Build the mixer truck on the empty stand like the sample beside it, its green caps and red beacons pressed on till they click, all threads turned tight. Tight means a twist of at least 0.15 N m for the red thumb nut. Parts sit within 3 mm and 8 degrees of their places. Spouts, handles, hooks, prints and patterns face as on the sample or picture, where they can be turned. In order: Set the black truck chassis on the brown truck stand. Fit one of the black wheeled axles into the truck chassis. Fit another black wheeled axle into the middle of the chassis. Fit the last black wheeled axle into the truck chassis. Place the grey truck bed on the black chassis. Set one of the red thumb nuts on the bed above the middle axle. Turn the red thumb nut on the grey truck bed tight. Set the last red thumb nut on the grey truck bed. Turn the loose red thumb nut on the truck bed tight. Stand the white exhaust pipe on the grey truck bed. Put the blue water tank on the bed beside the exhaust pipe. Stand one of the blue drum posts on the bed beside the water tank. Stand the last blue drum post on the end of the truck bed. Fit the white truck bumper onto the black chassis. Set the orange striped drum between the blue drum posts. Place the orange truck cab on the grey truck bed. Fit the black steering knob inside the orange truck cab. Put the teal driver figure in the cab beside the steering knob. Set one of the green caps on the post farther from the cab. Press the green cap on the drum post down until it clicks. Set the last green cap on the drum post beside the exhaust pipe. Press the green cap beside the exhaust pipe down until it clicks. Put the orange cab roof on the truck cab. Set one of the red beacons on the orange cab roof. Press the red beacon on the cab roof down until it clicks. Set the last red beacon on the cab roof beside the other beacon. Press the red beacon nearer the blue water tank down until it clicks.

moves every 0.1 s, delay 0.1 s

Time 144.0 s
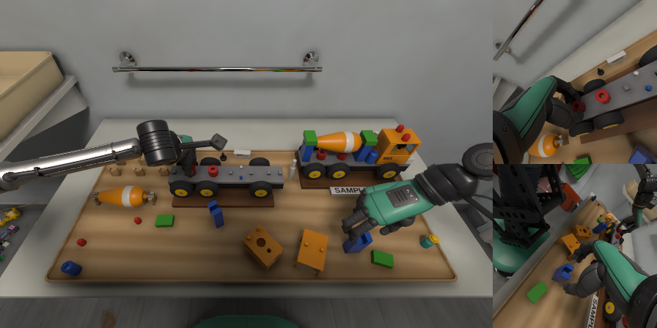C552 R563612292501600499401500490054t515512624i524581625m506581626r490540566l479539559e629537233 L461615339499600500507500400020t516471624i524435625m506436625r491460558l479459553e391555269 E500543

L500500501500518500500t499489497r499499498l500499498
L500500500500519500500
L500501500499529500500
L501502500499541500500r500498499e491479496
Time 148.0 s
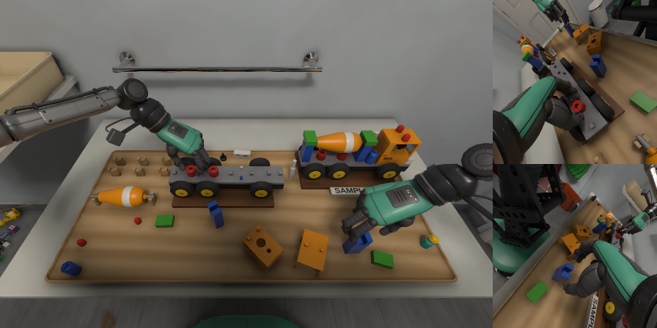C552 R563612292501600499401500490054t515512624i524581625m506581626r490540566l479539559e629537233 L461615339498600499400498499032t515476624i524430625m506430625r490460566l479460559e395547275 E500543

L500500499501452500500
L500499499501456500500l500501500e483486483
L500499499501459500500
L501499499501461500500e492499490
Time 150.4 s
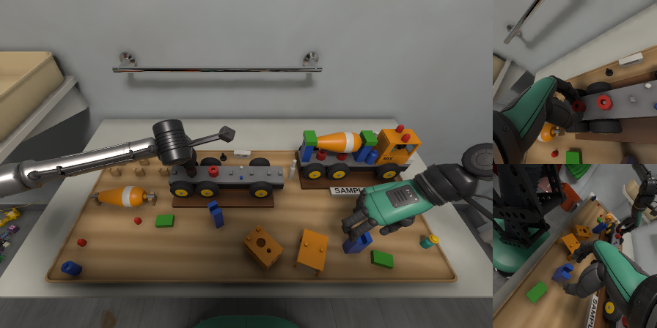C552 R563612292501600499401500490054t515512624i524581625m506581626r490540566l479539559e629537233 L461616339498600499518499402021t515471624i524435625m506436624r491460559l479461553e394557271 E500543

L501501500500555499500r499499498l500499498e475481479
L501501500500551499500
L501501500499548499500e491482495
L501501500499545499500i499505499r500499499l500499499
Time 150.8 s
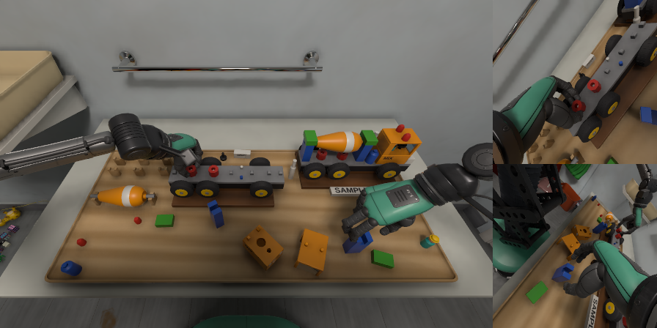C552 R563612292501600499401500490054t515512624i524581625m506581626r490540566l479539559e629537233 L461616339498600499449498414020t514471624i524435625m506436624r490459557l479460552e387550265 E500543

L501501500499543499500
L501501500499543499500
L501501500500545499500t502490498r500499499l500499500
L501501500500548499500
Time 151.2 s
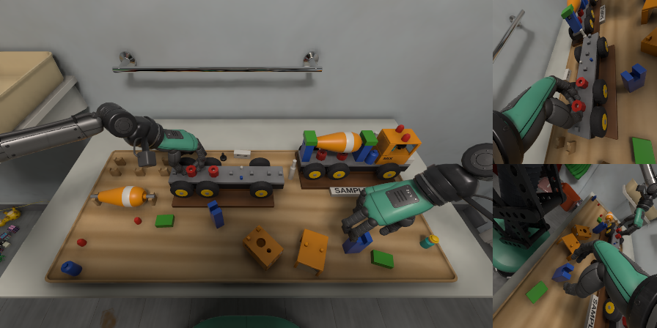C552 R563612292501600499401500490054t515512624i524581625m506581626r490540566l479539559e629537233 L461616339498600499413498451020t515471624i523435625m506436624r490458557l478459551e388548267 E500543

L501501499499551499500
L502501499499555499500e534508532
L502501499499557500500
L501501499499557500500
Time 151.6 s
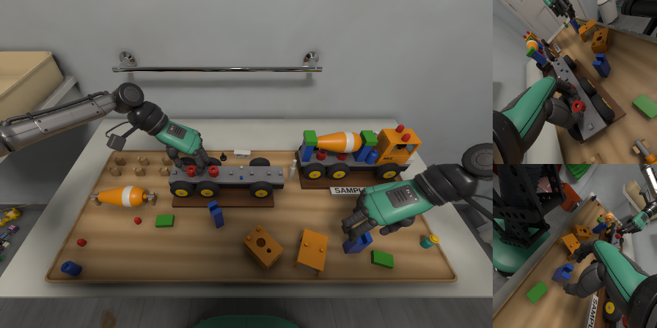C552 R563612292501600499401501490054t515512624i524581625m506581626r490540566l479539559e629537233 L461616339499600501402499520020t516471624i524435625m506437624r490458556l478458551e397552275 E500543

L501500498499547500500
L501500498499533501500
L501500498499518501500
hold
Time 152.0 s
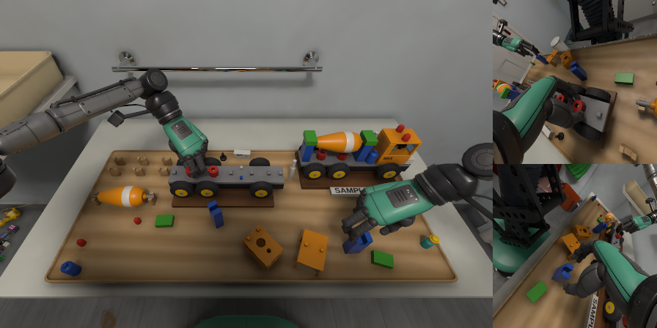C552 R563612292501600499401500490054t515512624i524581625m506581626r490540566l479539559e629537232 L462616339500600501429500571020t517471624i524434625m506437624r490458556l478458551e412553286 E500543

Lt498490497r500499500
L500500499
hold
Lt499485495i499507498m500505498
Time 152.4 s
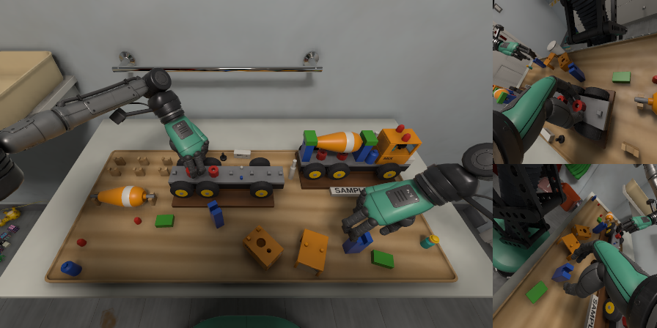C552 R563612292501600499401500490054t515512624i524581625m506581626r490540566l479539559e629537233 L462616339500600500430500572020t516471624i524435625m506437624r490457556l478458551e413553287 E500543

Lt500480493i499510497m500507497
L500501499500503500500m500508497
L500500499500510500500t499479493i498511497m500509497
L500500499500516501500i498511497
L500500499499519501500e518495509
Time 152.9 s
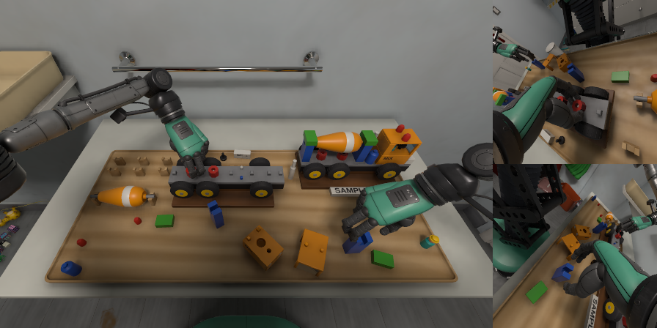C552 R563612292501600499401500490054t515512624i524581625m506581626r490540566l479539559e629537233 L462616339500600500436500577019t516470624i524435625m506437624r490457556l478458551e416553288 E500543

L500501499499520500500
L500501499500520500500
L500501499500520500500
L500501499500520500500t495479493m500507497
